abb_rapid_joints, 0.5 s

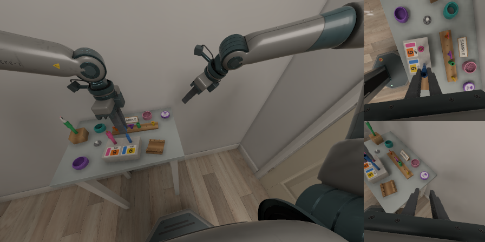R joints 130 49 -123 128 87 -46 41, 576 -155 202, 43 36 -83, 64 -76 0, 32. L joints 124 31 -120 118 -68 68 -22, 510 139 141, 0 0 -100, 99 -13 0, 18. Torso joints 622. Base. Camera 133 -20 528, 67 -16 -72, -24 -97 0
T_ROB_R: MoveAbsJ [129.7,48.7,-122.7,128.1,86.8,-45.7,40.9], vmax, fine, tool0;
T_ROB_R: g_MoveTo 32.4;
T_ROB_L: MoveAbsJ [124.2,31.2,-120.5,118.4,-68.4,67.8,-22.2], vmax, fine, tool0;
T_ROB_L: g_MoveTo 17.7;
Set_torso [622.2];
Set_base [0.0,0.0,0.0];

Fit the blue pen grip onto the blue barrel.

T_ROB_L: MoveAbsJ [121.9,30.7,-122.0,119.1,-71.6,65.4,-20.6], vmax, fine, tool0;
T_ROB_L: g_MoveTo 0.0;
Set_base [0.1,0.0,0.0];
